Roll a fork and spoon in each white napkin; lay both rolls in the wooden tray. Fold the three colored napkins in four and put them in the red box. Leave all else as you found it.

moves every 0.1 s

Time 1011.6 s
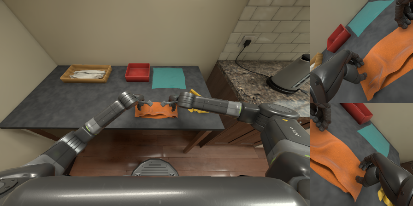C553 R530644348501600498483502599027t515526624i521567625m504568625r487568621l473569609e606583293 L478644350500600499483499402026t515473624i521433625m504433625r487432622l473431610e413613278 E500553

R500503499 L500502499
R499503499 L500503499
R499503499 L499503499
R500504499 L499504499
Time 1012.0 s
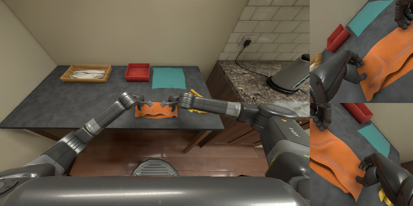C553 R530645349501600499483501599026t515526624i521567625m504567625r487568621l473569609e606584294 L478645350500600500483500402026t515474624i521433625m504433625r487432622l473431610e414614278 E500553

hold
R500503499 Lm500500501
hold
Ri501501501 Li500499501
Lm500499501
Rt500501501
hold
R500503499499500500500 Li500498500
L499504499500500500500m500498500
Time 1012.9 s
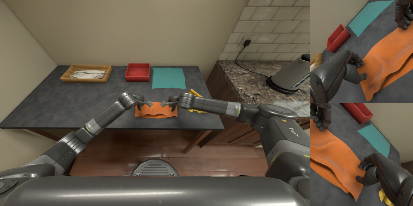C553 R530645349500600499483501599026t515527625i521567626m504567625r487568621l473569609e606584294 L478645351500600501483501402025t515474624i521434625m504433625r487432622l473431610e413614278 E500553

Rt501500500 Li500498500
Ri500502500 L499503499500500500500t501500501
Li501498501
Rt501500499
L499504499
Li500499500m500501500
Ri500502501
